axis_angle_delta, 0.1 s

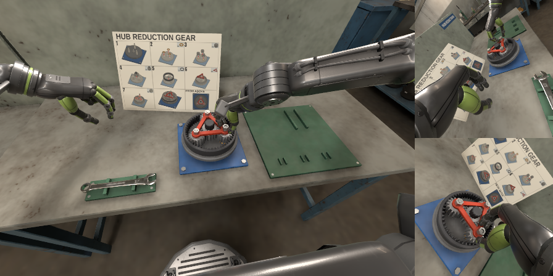R 449 -127 107, -1 -2 -100, 92 39 -1, 26, tips 15 26 124, 24 67 125, 6 67 125, -10 40 66, -21 39 59. L 478 222 171, 6 -17 -98, -34 93 -18, 26, tips 15 -27 124, 23 -67 126, 6 -67 125, -10 -40 66, -21 -39 59. Base. Head -9 50. Camera 98 -12 485, 63 -10 -77, -16 -99 0

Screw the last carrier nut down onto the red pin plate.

right position: 0.1 0.0 0.0; rotation: 0.03 0.01 1.00 17.6; gripper: 2.6; thumb: 0.0 0.0 0.0; index: 0.0 -0.1 0.0; middle: 0.0 0.0 0.0; ring: 0.0 0.0 0.0; little: 0.0 0.0 0.0
left position: 0.0 0.0 0.0; rotation: 0.96 0.27 -0.07 0.1; gripper: 2.6; thumb: 0.0 0.0 0.0; index: 0.0 0.0 0.0; middle: 0.0 -0.1 0.0; ring: 0.0 0.0 -0.1; little: 0.0 0.0 0.0
base: 0.0 0.0 0.0
